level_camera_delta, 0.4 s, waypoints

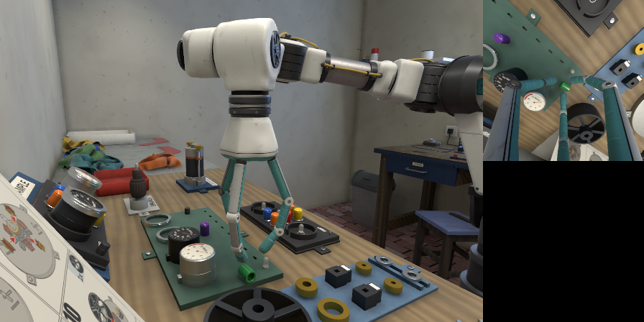R 13 222 418, 0 100 0, 63 0 -78, 34, tips 0 -23 199, 20 11 200, -21 12 200. Camera 1126, 0 20 98, 100 -1 0

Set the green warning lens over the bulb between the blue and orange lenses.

R495508489500512500499t500501500i500500500m500500500
